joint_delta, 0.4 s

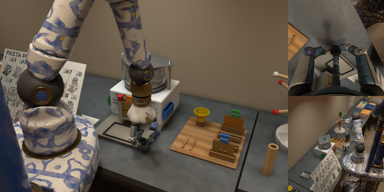R joints 58 24 6 143 -10 14 -138, 230 -217 67, 0 1 -100, -10 100 1, 22, tips 0 -19 146, 16 9 146, -17 9 145. Torso joints 572. Base. Camera -502 -404 654, 85 21 -48, 23 -97 -2

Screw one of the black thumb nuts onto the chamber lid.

R499497500502500500501485t500522489i475484482m523484484 B504423500
